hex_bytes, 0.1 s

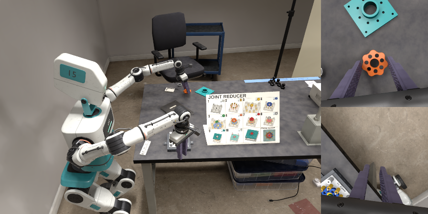R 57 869 808, 0 100 0, -71 0 -70, 25. L 153 939 1551, 28 96 8, 30 0 -96, 62. Base. Camera 990, -3 57 82, 100 6 0

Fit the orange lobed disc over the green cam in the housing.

800800800800800800CEB7E189076A7F580281C988800800800
